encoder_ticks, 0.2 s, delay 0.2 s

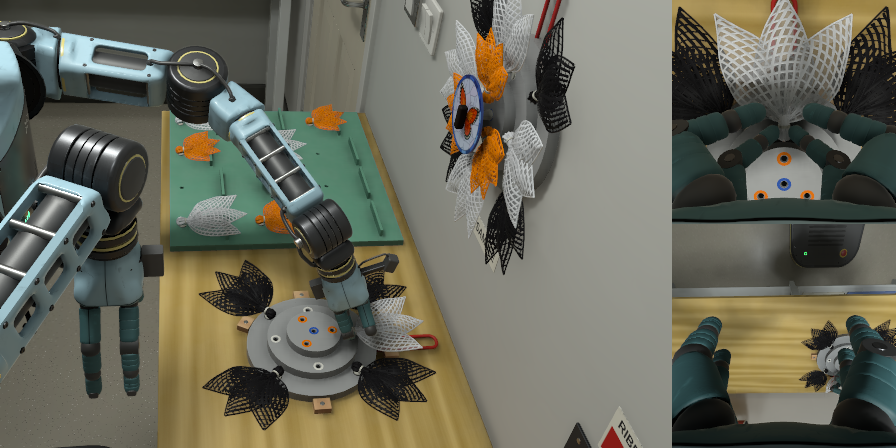R joints 2 98 38 143 -52 105 151, 247 -263 301, 0 0 -100, 0 100 0, 112, tips 19 -66 131, 19 66 131, -19 66 131, -19 -66 131. L joints 88 0 -112 60 -102 59 -22, 598 -22 42, 38 0 -93, -1 -100 0, 28, tips 19 22 109, 19 -22 109, -19 -11 129, -19 12 129. Torso joints 691. Base. Camera 323 -842 926, 20 76 -62, 98 -16 11
2075,3167,2477,3680,1461,3246,3771,112,19,-66,131,19,66,131,-19,66,131,-19,-66,131,3050,2051,770,2736,887,2725,1798,28,19,22,109,19,-22,109,-19,-11,129,-19,12,129,691,0,0,2048

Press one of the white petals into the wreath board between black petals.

2076,3169,2478,3678,1463,3246,3770,112,19,-66,131,19,66,131,-19,66,131,-19,-66,131,3053,2053,770,2741,887,2727,1800,27,19,22,109,19,-21,109,-19,2,124,-19,-1,124,691,0,0,2048
